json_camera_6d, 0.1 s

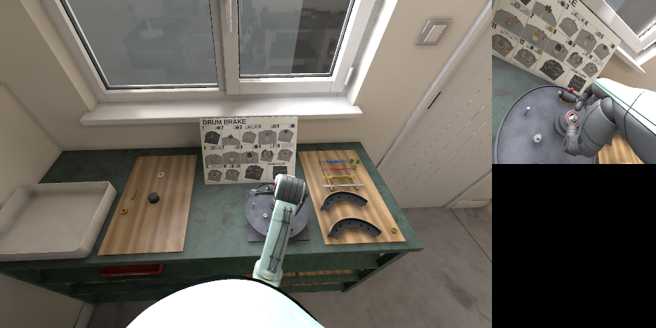R 127 138 816, 1 69 72, 23 -70 67, 21, tips 22 29 129, 23 83 131, 8 55 76, -13 52 67. Base. Head -14 48. Camera 804, 0 -67 -74
{"arm": {"position": [0.127, 0.138, 0.816], "rotation": [-0.974, -0.160, 0.162, 0.228, -0.703, 0.674], "gripper": 0.021, "thumb": [0.022, 0.029, 0.129], "index": [0.023, 0.083, 0.131], "middle": [0.008, 0.055, 0.076], "ring": [-0.013, 0.052, 0.067]}, "base": [0.000, 0.000, 0.000], "head": [-0.248, 0.834]}

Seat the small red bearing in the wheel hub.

{"arm": {"position": [0.127, 0.136, 0.814], "rotation": [-0.974, -0.160, 0.162, 0.227, -0.702, 0.675], "gripper": 0.021, "thumb": [0.022, 0.028, 0.129], "index": [0.023, 0.084, 0.131], "middle": [0.008, 0.054, 0.080], "ring": [-0.013, 0.051, 0.071]}, "base": [0.000, 0.000, 0.000], "head": [-0.248, 0.834]}
